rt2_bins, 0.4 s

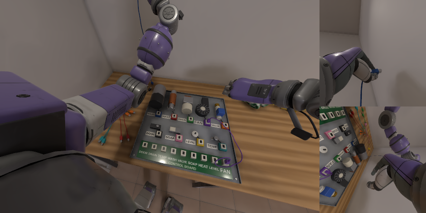R 473 -73 1122, 74 11 -67, -16 99 -1, 13, tips 15 27 124, 15 67 125, 6 44 74, -10 40 66. L 645 402 1375, 49 86 -11, -2 -11 -99, 3, tips 16 -33 124, 16 -59 126, 6 -44 67, -10 -42 59. Base. Head 28 52. Camera 95 35 1406, 54 29 -79, 47 -88 0

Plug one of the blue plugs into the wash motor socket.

0 128 128 128 128 128 128 220 128 128 128 128 128 128 128 128 128 128 128 128 128 128 128 128 128 128 255 128 128 128 128 128 128 128 128 128 128 128 128 128 128 128 128 128
